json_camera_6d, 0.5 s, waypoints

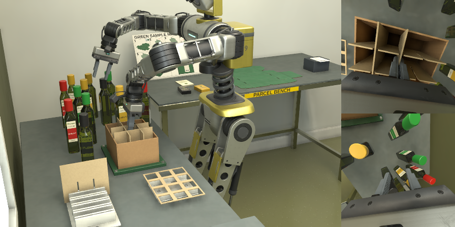R -312 -168 1886, -29 93 23, -89 -18 -41, 42. L -160 65 1667, -13 95 30, -33 -32 89, 2. Base. Camera 1522, -3 -94 -35
{"right": {"position": [-0.312, -0.168, 1.886], "rotation": [0.337, 0.323, -0.884, -0.894, -0.184, -0.409], "gripper": 0.042}, "left": {"position": [-0.160, 0.065, 1.667], "rotation": [-0.934, -0.017, -0.358, -0.334, -0.322, 0.886], "gripper": 0.002}, "base": [0.000, 0.000, 0.000]}

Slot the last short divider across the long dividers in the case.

{"right": {"position": [-0.312, -0.168, 1.886], "rotation": [0.337, 0.323, -0.884, -0.894, -0.184, -0.408], "gripper": 0.042}, "left": {"position": [-0.160, 0.058, 1.664], "rotation": [-0.933, -0.017, -0.358, -0.334, -0.323, 0.885], "gripper": 0.022}, "base": [0.000, 0.000, 0.000]}
